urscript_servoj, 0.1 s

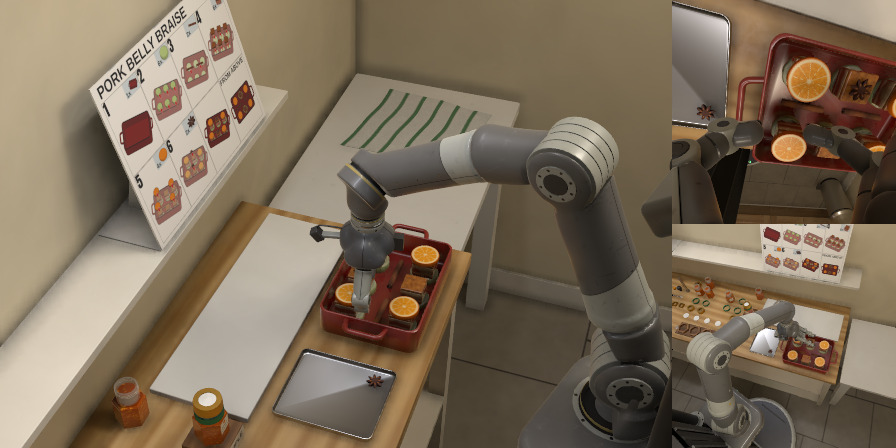R joints -25 16 -22 110 -14 62 47, 554 32 118, 4 -6 -100, 47 -88 8, 39, tips 0 -32 158, 30 122 159, 0 30 160, -30 125 157. Torso joints 675. Base. Camera -219 1076 1376, 48 -59 -65, -78 -62 -1
servoj([-0.4399, 0.2808, -0.3896, 1.9122, -0.2461, 1.0897, 0.8267])
rq_move(190)
set_thumb([0.000, -0.032, 0.158])
set_index([0.030, 0.122, 0.159])
set_middle([0.000, 0.030, 0.160])
set_ring([-0.030, 0.125, 0.157])
set_torso([0.675])
set_base([0.000, 0.000, 0.0000])

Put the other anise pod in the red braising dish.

servoj([-0.5187, 0.2581, -0.4181, 1.9445, -0.2597, 1.1130, 1.1060])
rq_move(191)
set_index([0.030, 0.125, 0.157])
set_ring([-0.030, 0.124, 0.157])
set_base([0.000, 0.000, -0.0001])
